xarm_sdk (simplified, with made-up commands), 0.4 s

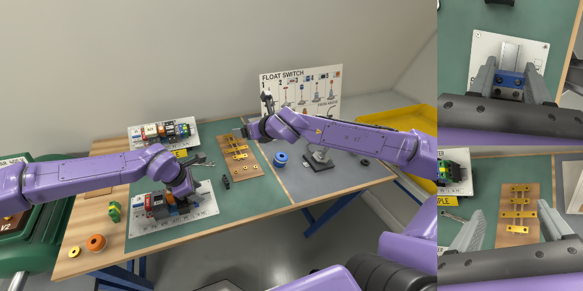R 554 -246 179, 75 15 -64, 20 -98 0, 78. L 428 -36 54, 0 -41 -91, -100 1 -1, 43. Base. Camera 127 -22 585, 67 -19 -72, -27 -96 0
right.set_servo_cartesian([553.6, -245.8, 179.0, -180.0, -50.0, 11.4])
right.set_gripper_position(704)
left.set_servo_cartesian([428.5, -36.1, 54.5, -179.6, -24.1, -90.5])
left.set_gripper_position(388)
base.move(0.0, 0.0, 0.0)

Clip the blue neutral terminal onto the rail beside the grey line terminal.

right.set_servo_cartesian([553.8, -245.9, 178.5, -180.0, -50.0, 11.4])
left.set_servo_cartesian([428.6, -36.3, 54.4, -179.7, -24.1, -90.5])
left.set_gripper_position(559)
base.move(0.1, 0.0, 0.0)
